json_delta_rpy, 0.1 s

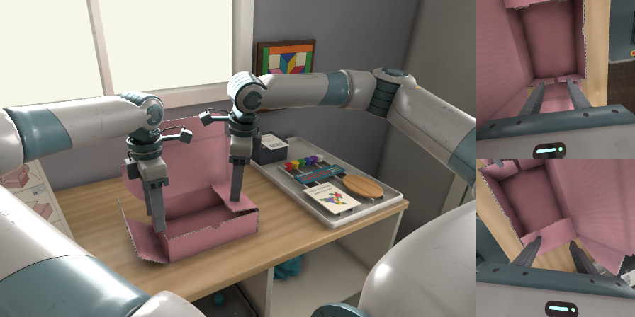R 619 -30 102, 17 0 -98, 85 -51 15, 74. L 615 181 77, 1 -1 -100, -100 0 -1, 55. Base. Camera 12 301 534, 78 -43 -46, -48 -88 1

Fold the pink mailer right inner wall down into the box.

{"right": {"position": {"x": 0.2, "y": -0.8, "z": -6.4}, "rotation": {"roll": -0.4, "pitch": -1.5, "yaw": 0.2}}, "left": {"grip": 0.45}}
